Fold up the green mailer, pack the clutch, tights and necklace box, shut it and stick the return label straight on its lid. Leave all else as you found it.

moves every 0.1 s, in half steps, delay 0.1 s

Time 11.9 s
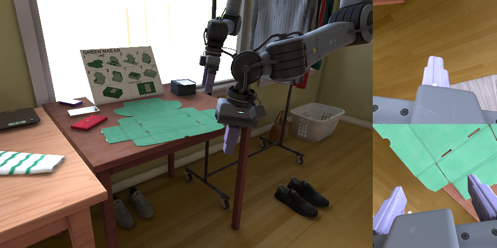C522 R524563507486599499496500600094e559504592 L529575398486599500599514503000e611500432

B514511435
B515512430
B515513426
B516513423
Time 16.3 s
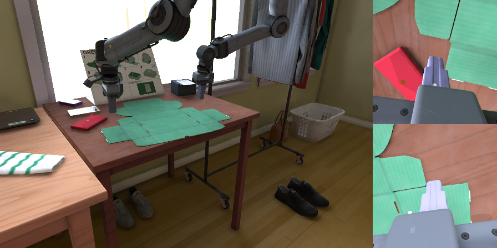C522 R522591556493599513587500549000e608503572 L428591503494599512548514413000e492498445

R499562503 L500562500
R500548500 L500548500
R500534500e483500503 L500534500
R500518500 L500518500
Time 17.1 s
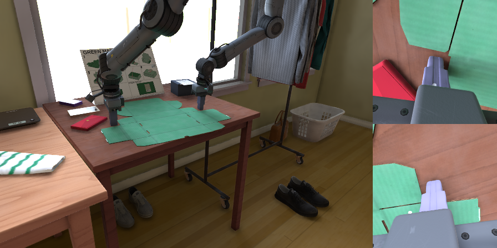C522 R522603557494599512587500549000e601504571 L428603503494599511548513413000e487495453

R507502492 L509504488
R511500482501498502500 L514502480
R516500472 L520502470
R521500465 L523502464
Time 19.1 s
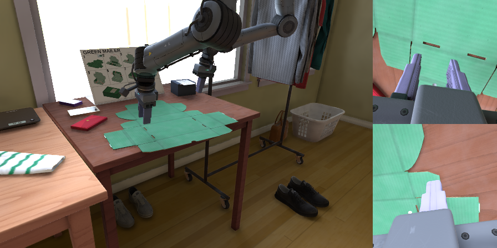C522 R518580557476597501585520549000e616502569 L466590487489597520548523415048e522501417

R431512561478500534500 L608494483507500505539e562466436
R432512563478498534500 L609496485509500504500e555462440
R431512561479498535500 L609498485509500504500e552460446
R431510561479500535500 L608500483507500505500e551462456
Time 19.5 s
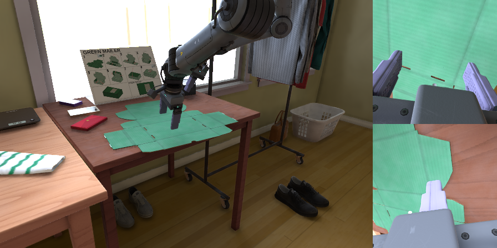C522 R503583570453587486576548544000e611503570 L490589483486596526547529417094e536493402

R432510563478500534500 L602508484507500505500e546468468
R432510563478498534500 L568528490
R437506558481498532500 L532544495
R459502538488500519500 L507530500
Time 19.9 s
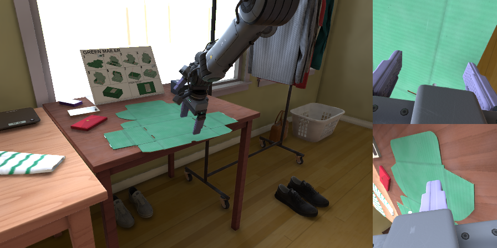C522 R488586583433569472560572535000e598503576 L509593480483594529547534418094e545487396

hold
L503502498
hold
R498500501501500502500 L498502501503500501500
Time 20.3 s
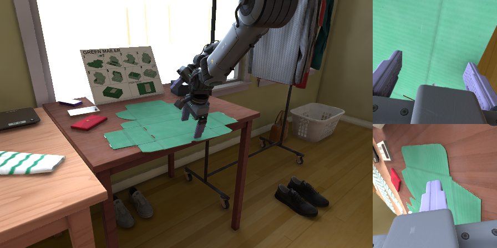C522 R485586586430564470556576532000e591501580 L509596480483594529547534418094e545488398

L498510497505500501500
L502520492507500505500
L501520495514500508500
L502516496518500511500
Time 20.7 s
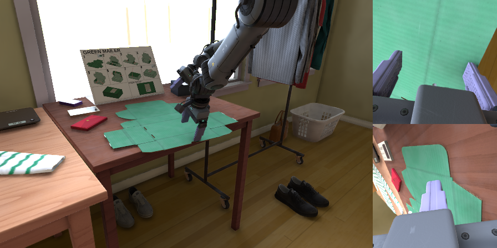C522 R484586586429564470555577532000e591502580 L509598479480592534546539420094e545488397

L502516499521500513500
L501516502523500512500
L499508503516500507500
hold
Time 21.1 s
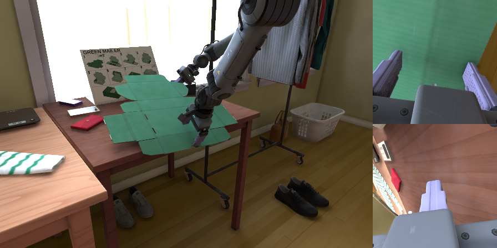C522 R484586586429564470555577532000e591502580 L509601479473584548541555427094e546488397

L498500501501500502500
hold
L499502503
R497496499
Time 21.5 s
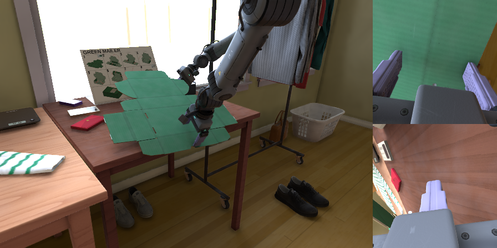C522 R484586586429564470555577532000e591502580 L509601479472583548541556428094e547487397

R482474492496500505500
R464454482493500511500
R455448478494500513500
R455456475494500513500
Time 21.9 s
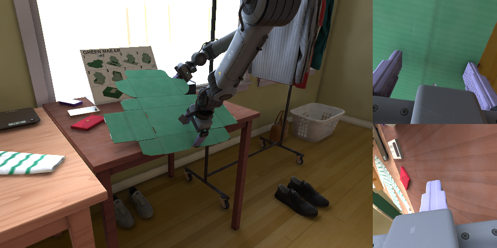C522 R479579584426559468551581530000e590502579 L509601479472583548541556428094e547488397

R454470473494500510500
R458484471497500506500 L498500501499500498500
R476494479498500504500 L499500503489500493500
R496500489 L498500504476500486500
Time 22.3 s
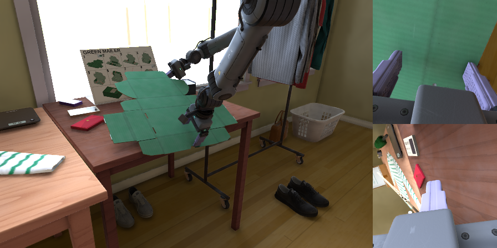C522 R470573578422553466546585527000e586502576 L509601479473584547542554427094e546488397

R504502495 L498500504471500482500
R503502494 L499498503468500481500
R504502491 L498500501469500483500e494520529
R504502491 L498502501469500483500
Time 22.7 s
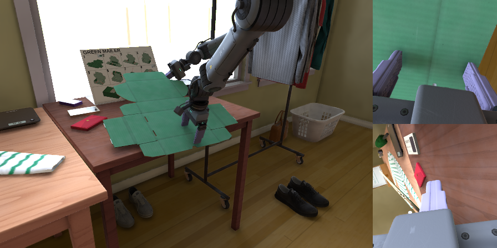C522 R470574576422553466546585526000e586503575 L509601480485595527547531417094e544490400

R505502493 L499502503469500483500
R502500492 L499502503472500484500
R502500492 L499506503478500485500
R502500492 L500510500482500489500
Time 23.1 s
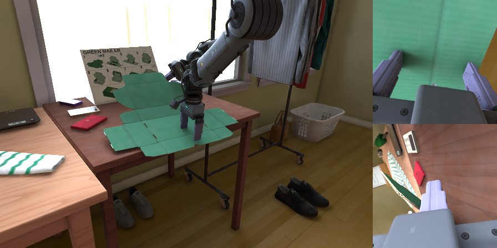C522 R471574574422553466546585526000e587503574 L509601480497600506550507413093e542495407

R503500494 L500514500483500491500
R503500494 L500514500485502490500
L502512499490502494500
L502512499
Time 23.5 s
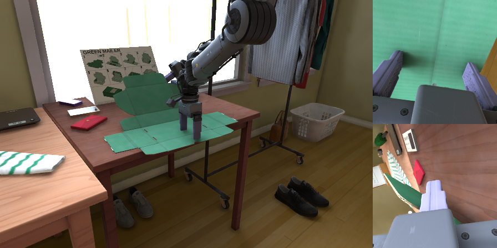C522 R472574573422553466546585526000e588503573 L509602480503600496549495413093e541498414

L502512499496500498500
hold
hold
R513468479
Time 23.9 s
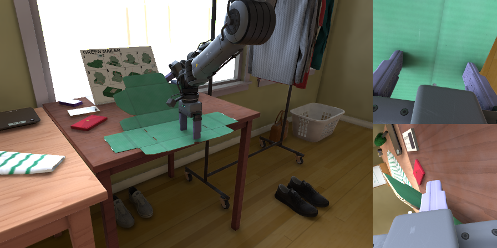C522 R472574573422553466546585526000e588503573 L509602480502600496549495413093e541499414

R524436458
R532428447
R532432444500498500500
R534440443495490499500
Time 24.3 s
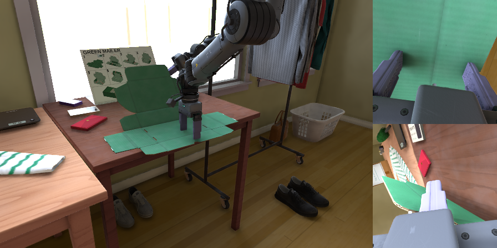C522 R477562563422553466546585526000e598505567 L509602480502600496550495413093e541499414

R537446444486480496500
R538450443484472496500
R538456443484470496500
R539482447483468494500
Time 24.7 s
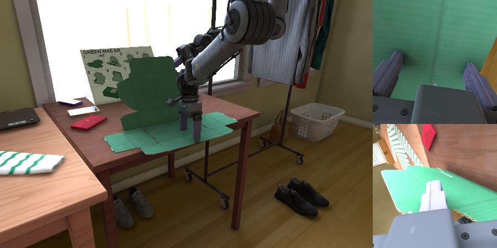C522 R485551550431551449544586526000e604505567 L509602480502600496550495413093e541499414

R539512452481468495500
R537538456481468495500
R536556458484470496500
R534570464490480499500
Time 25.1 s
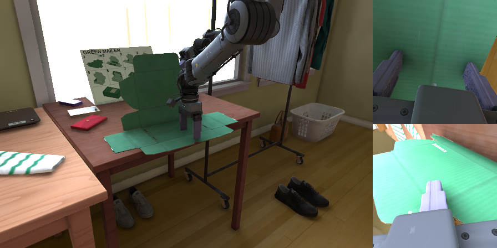C522 R493555540447545428542588524000e599504572 L509602480502600496550495413093e541499414

R535584465497494499500
R533592465503504498500
R531592466508512498500
R528578472514518496500
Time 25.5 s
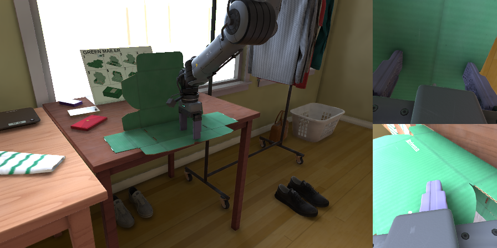C522 R500573532449544426541588524000e596504571 L509602480502600496550495413093e541499414

R530562476517520497500
R525544476518524499500
R525532471517526502500
R523520468517528506500
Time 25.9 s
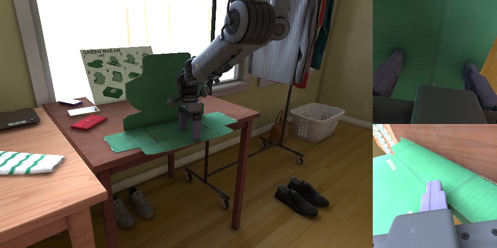C522 R505585527439552440546585526000e606505561 L509602480502600496550495413093e541499414

R520514467517528506500
R513510479511518503500
R505502493
hold
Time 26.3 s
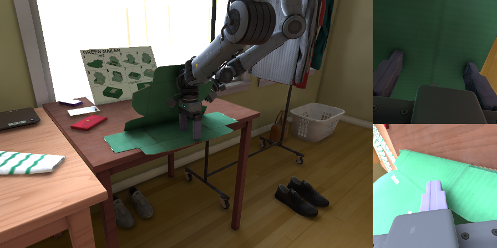C522 R509588522429554456547584527000e617504547 L509602480502600496550495413093e541499414

hold
R505500509499490494500
R509500523497482488500
R513504534499482487500
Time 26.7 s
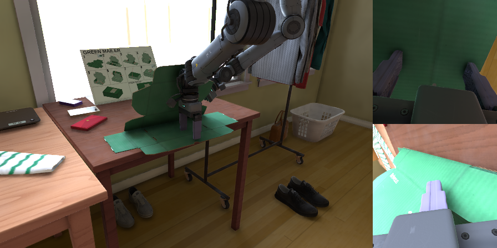C522 R509587523432556452548583529000e617504549 L509602480502600496549495413093e541499414

R511508535498486489500
R510512533498490492500
R510514533500494493500
R521520527515506489500
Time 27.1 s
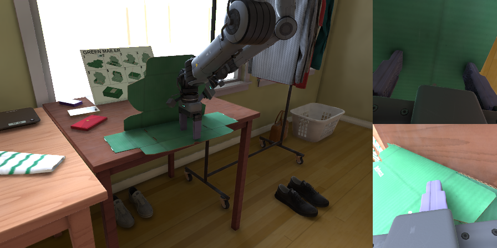C522 R511590530441560445551580533000e613505558 L509602480502600496549495413093e541499414

R528522521530518487500
R541528515540526488500
R542526513546530487500
R530506485545524483500e546484427
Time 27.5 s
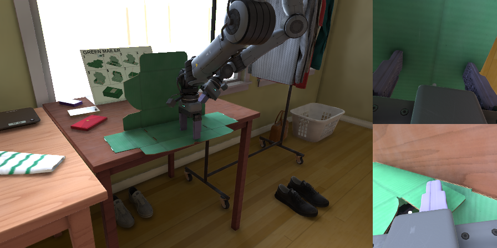C522 R518595535441575469562566542000e621503552 L509602480502600496549495413093e541499414

R510484457539518480500e518488427
R485476439533514481500e481498428
R466478434529510483500
R443488443522508490500
